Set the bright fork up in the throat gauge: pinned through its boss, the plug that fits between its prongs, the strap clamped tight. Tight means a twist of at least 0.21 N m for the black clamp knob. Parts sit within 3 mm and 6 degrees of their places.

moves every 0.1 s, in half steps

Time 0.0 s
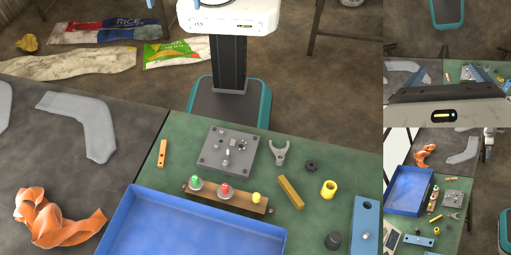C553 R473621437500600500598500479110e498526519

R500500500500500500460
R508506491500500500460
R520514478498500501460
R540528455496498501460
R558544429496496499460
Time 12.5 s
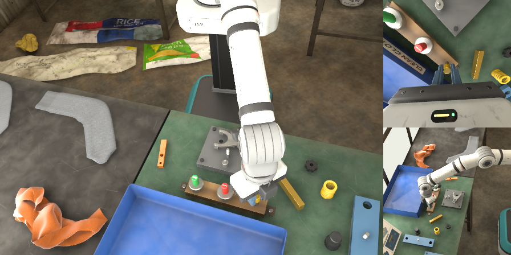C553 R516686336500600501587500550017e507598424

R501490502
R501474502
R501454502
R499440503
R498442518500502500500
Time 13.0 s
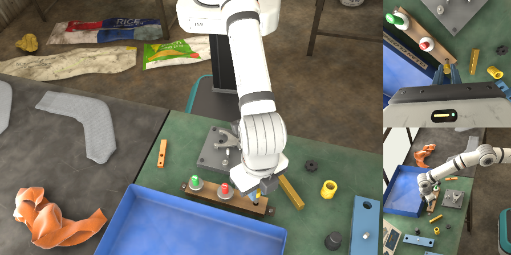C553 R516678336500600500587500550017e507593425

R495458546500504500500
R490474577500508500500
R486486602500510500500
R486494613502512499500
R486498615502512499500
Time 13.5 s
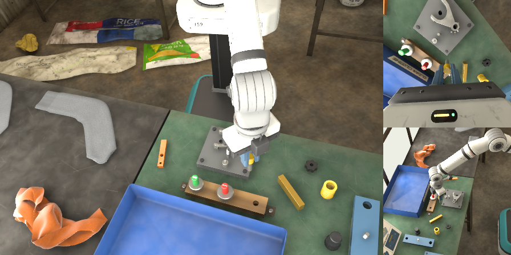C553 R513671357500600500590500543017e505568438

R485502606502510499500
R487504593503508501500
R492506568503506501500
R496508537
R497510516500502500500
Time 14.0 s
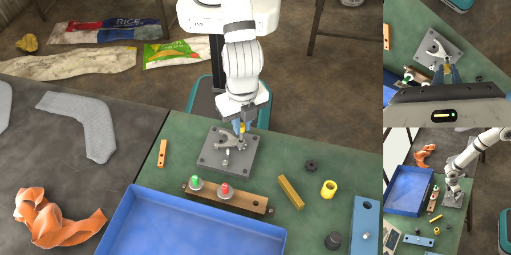C553 R510673377500600500593500537017e504555449

hold
R500504500
hold
R500500500
hold
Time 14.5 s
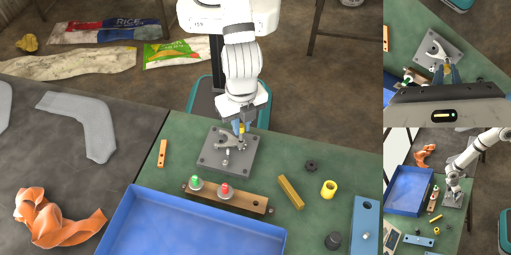C553 R510674378500600500593500537017e504555449

hold
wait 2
R501502502
R501508502
R500510500
R500510500
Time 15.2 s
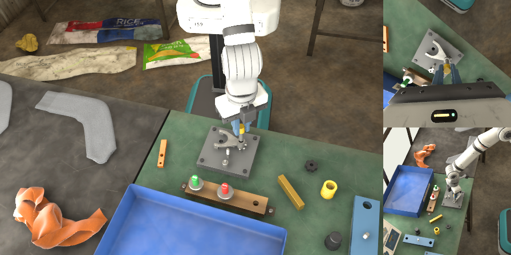C553 R510675378500600500593500537017e504556449

R500510500
R500512500
R500512500
R500512500
R501510502
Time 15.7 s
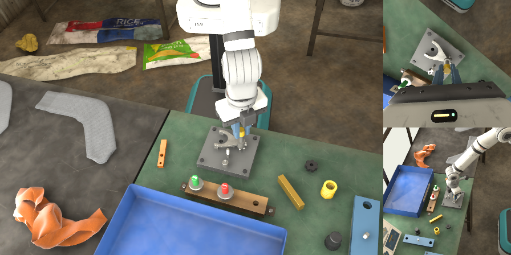C553 R510678378500600500593500537017e504557447

R501510502
R500510500
R500510500
R500510500
R498512501
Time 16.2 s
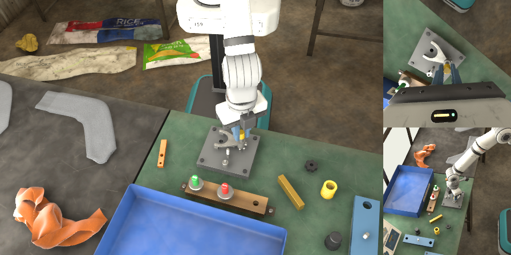C553 R510681378500600500593500537017e504559446

R498512501
R500510500
R500510500
R500510500
R500510500
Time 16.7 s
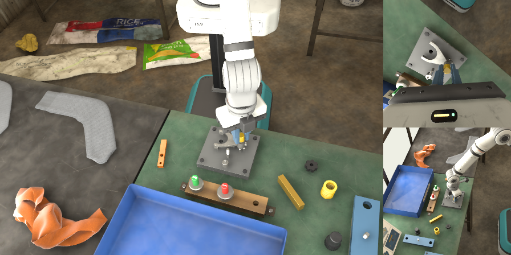C553 R510684378500600500593500537017e504561444

R501506502
R501502502
hold
hold
R500500500500500500515
hold
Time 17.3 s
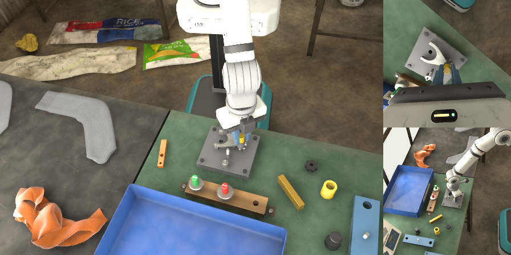C553 R510686378500600500593500537019e504561444

hold
hold
hold
hold
R500492500
R500474500
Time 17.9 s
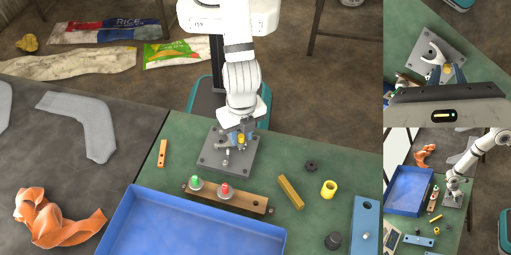C553 R510685378500600500593500537032e504561444

R497456497500502500500
R488446489500506500500
R472452474500512500500
R444464447500522500500
R424478425502532499500
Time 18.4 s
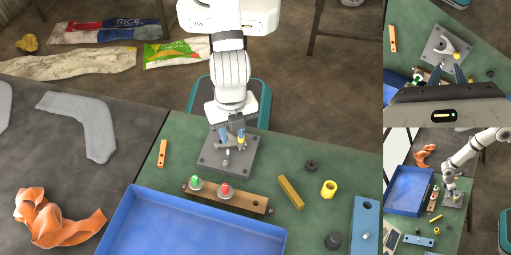C553 R502673370500600500597500525032e501558446

R412492414502536499500
R412500416500536500500
R419506422498534501500
R434512436498528501500
R461520460498516501500
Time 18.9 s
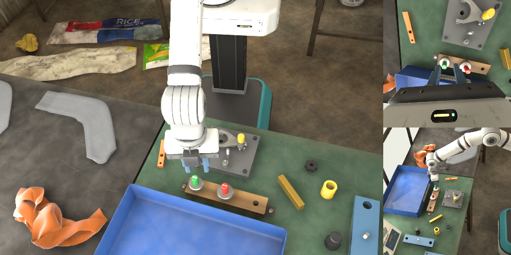C553 R483674351501600501600499497032e490574434

R483520481498508501500
hold
hold
hold
hold
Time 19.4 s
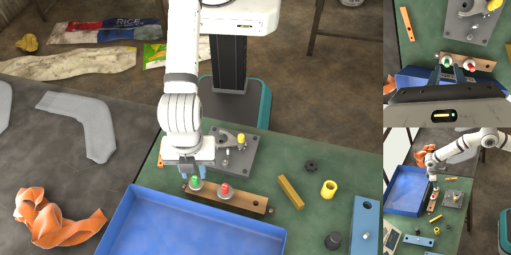C553 R481676348500600500600500494032e489578432

hold
R500510500
R500520500
R500528500
R500530500
R501528502
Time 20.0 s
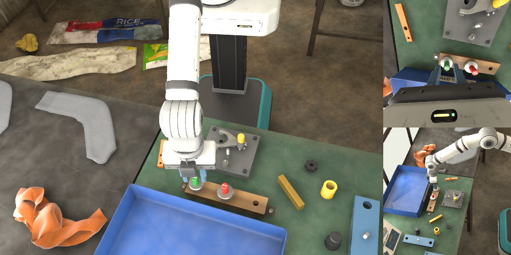C553 R481682348500600500600500494032e489580431

R500524500502500499500
R500512500
hold
hold
hold
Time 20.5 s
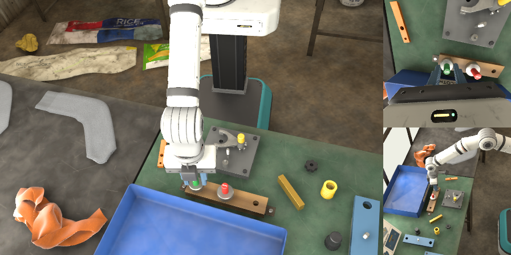C553 R481685348501600501600499494032e488582430

hold
R500500500500500500468
hold
hold
hold
hold
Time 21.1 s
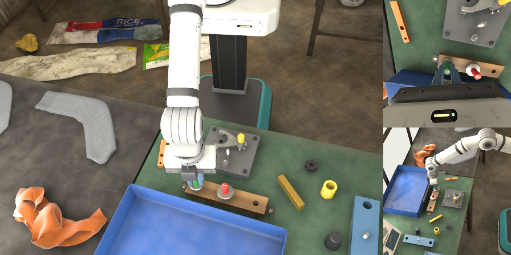C553 R481685348501600501600499494016e488582430

hold
R498490501
R498472501
R501454502
R501446502
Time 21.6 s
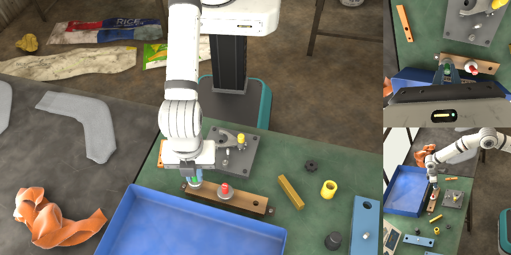C553 R481680349501600501600499494015e488580431

R507458515
R519478538
R534492569
R547494594
R553496607
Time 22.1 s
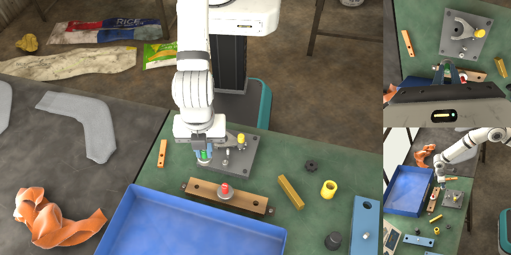C553 R488675364501600500600499494015e492566440

R553498607
R544500591
R531502567
R520508540
R510520516
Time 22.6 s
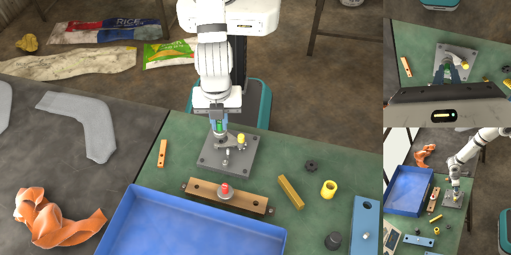C553 R497676382500600501600500494015e497554451

R501522502
R498514501
hold
R500498500
hold
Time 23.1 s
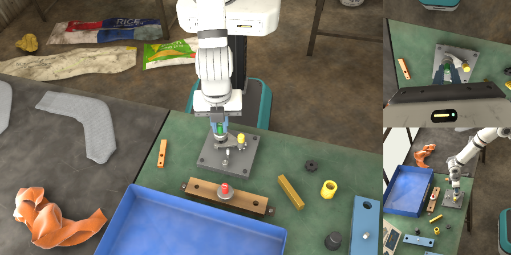C553 R497679382501600501600499494015e497555449

hold
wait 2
R500500500
R500506500
R500508500
R500510500
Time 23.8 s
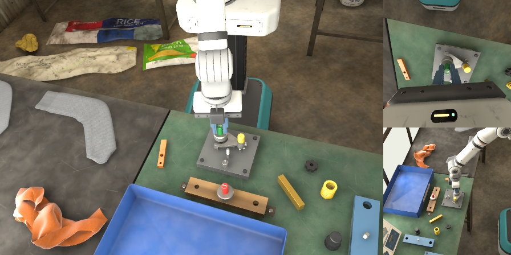C553 R497680382501600501600499494015e497556448

R500510500
R500510500
R501510502
R499510503
R500512500
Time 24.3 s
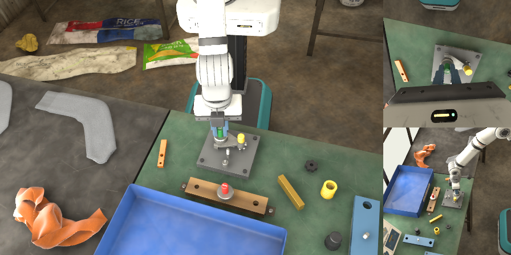C553 R497683382501600501600499494015e497557447

R500510500
R500508500
R500506500
hold
hold
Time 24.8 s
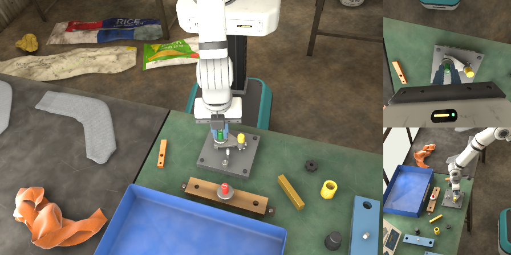C553 R497686382501600501600500494015e497559446

R500500500500500500517
hold
hold
hold
R501496502
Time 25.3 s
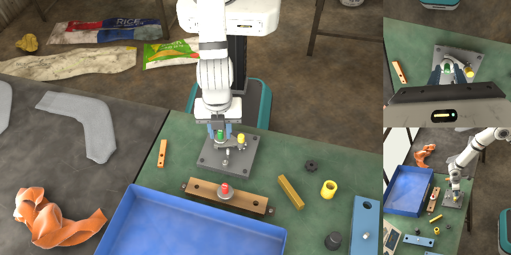C553 R497686382501600501600500494032e497559446

R501480502
R498466501
R496462499
R484470497
R455482492
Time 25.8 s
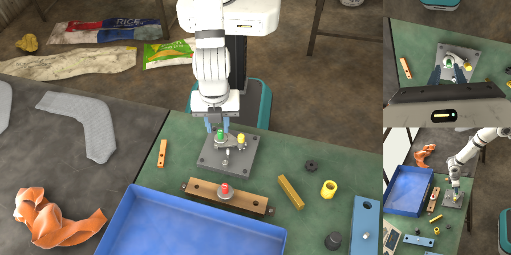C553 R494678382501600501600500494032e496555449

R424492488
R399498484
R388502481
R386508482
R394518485
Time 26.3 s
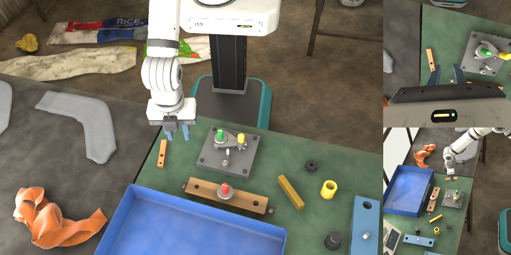C553 R467679377501600501600499494032e483559447

R413534487
R435546490
R464548493
R484540497
hold
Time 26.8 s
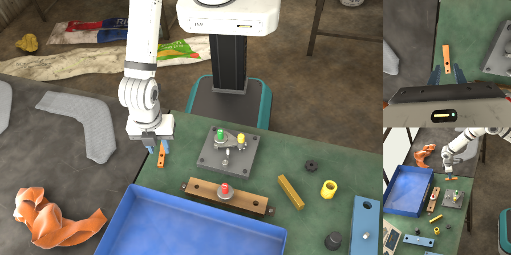C553 R455690375501600501600499494032e475568442

R500506500
hold
hold
hold
R501512502
R501526502
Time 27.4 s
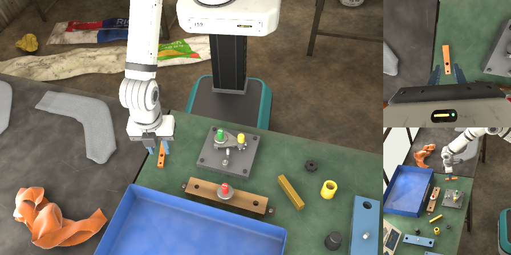C553 R456690375501600501600499494032e474569441

R500534500
R500530500
R500518500
hold
R500500500
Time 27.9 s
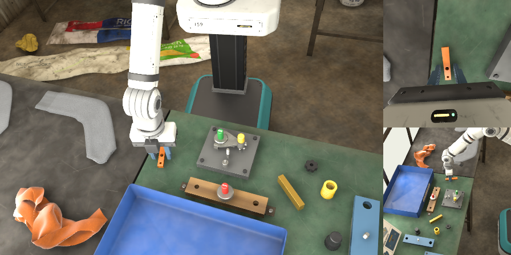C553 R456697375501600501600499494032e474572439

hold
hold
hold
R500498500498500501468
hold
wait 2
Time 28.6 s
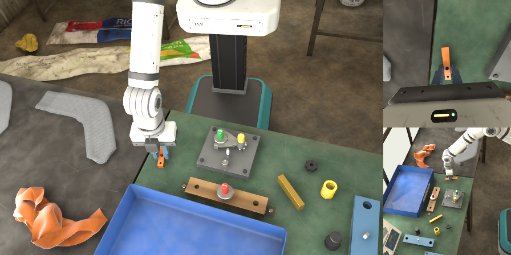C553 R456697375500600500600500494019e474572439

hold
hold
R500490500
R502472499
R510446499500502500500
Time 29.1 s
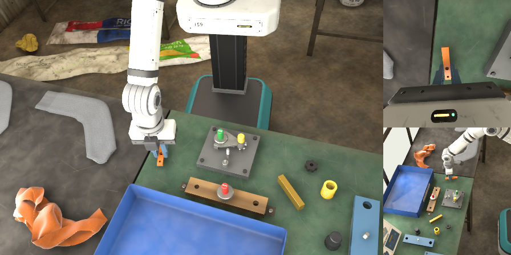C553 R456694375500600500600500494015e474571440

R527420497500506500500
R555414494502510499500
R585430490502514499500
R605458485500518500500
R615480484500520500500
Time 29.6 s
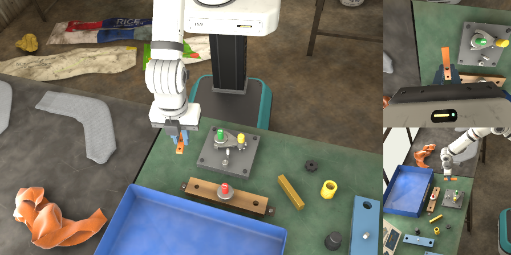C553 R472677373500600500599500483015e485560445

R617492483502520499500
R612498483502520499500
R595502487500516500500
R573502490499512498500
R544508493499508498500
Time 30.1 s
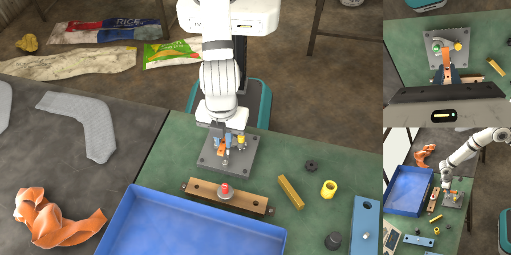C553 R499676370500600501595500468015e498561444

R518520498
R504524501
R500514500
hold
hold
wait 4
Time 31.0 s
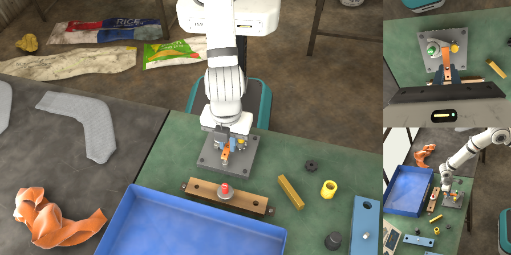C553 R501680369500600501594500467015e499563442

R499502503
R499506503
R500508500
R500510500
R500512500
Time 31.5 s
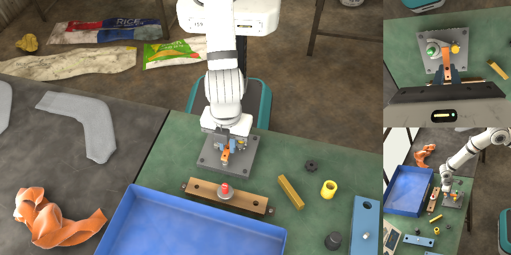C553 R501682369500600501594500467015e499564441

R500512500
R500510500
R500510500
R501510502
R500510500
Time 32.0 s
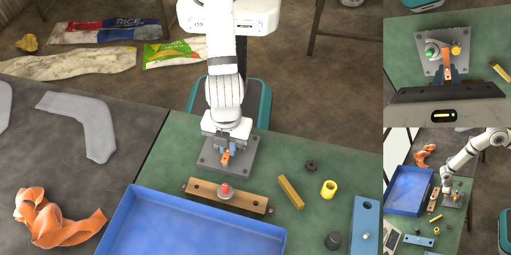C553 R501685369500600501594500467015e499566440

R500510500
R500510500
R501510502
R501508502
hold
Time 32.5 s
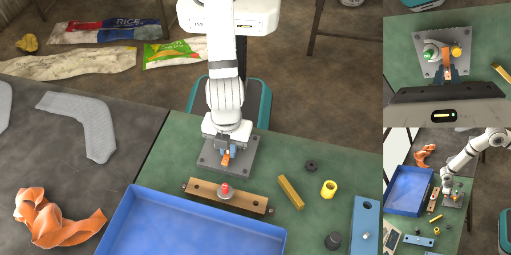C553 R501688369500600501594500467015e499567439

hold
R500502500500500500531
hold
hold
hold
hold
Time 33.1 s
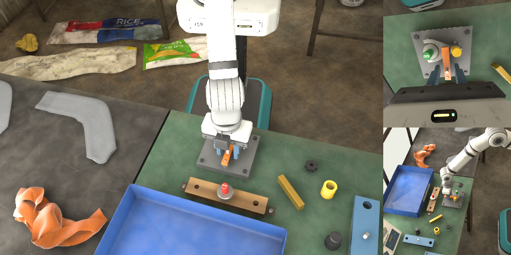C553 R501688369500600501594500467039e499567439

hold
hold
hold
R500494500
R500476500
R506458500500496500500
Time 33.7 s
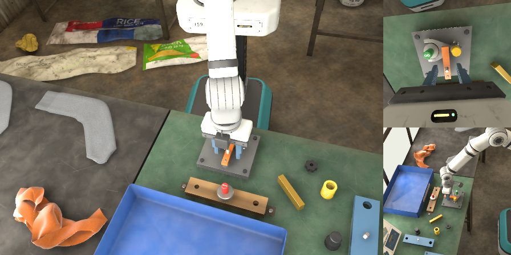C553 R501686369500600501594500467046e499566440

R525448498500488500500
R552450493500474500500
R586468486500458500500
R612484483500446500500
R624496481500440500500
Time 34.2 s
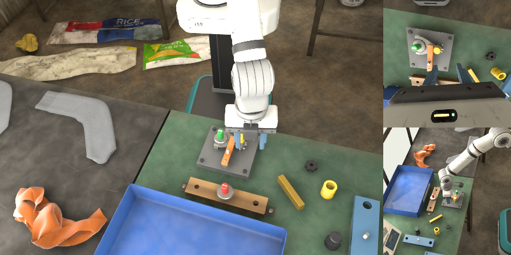C553 R518676367500600501600500495046e508563442

R624502481500438500500
R618510481500442500500
R610520482500448500500
R592536486500456500500
R570550489499466498500
